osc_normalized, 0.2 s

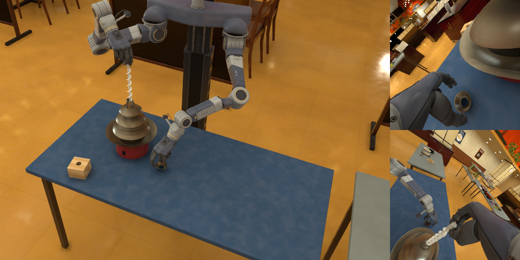R 490 -214 516, 3 12 -99, 63 77 11, 1, tips 15 37 124, 23 60 126, 6 45 122, -11 43 55, -23 42 51. L 590 -30 66, 0 0 -100, -79 61 0, 75, tips 15 -2 124, 23 -91 126, 6 -92 125, -10 -40 66, -21 -39 59. Base. Camera 1826 325 1338, -76 -12 -64, -21 98 6

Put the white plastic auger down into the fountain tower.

[0.000, -0.009, -0.144, 0.001, 0.001, 0.007, 1.00, 0.000, 0.000, 0.000, 0.000, 0.000, 0.000, 0.000, 0.000, 0.000, 0.000, 0.000, 0.000, 0.000, 0.000, 0.000, 0.000, 0.000, 0.000, 0.000, 0.000, 0.000, -0.56, 0.000, 0.000, 0.000, 0.000, 0.000, 0.000, 0.000, 0.000, 0.000, 0.000, 0.000, 0.000, 0.000, 0.000, 0.000, 0.000, 0.000, 0.000]
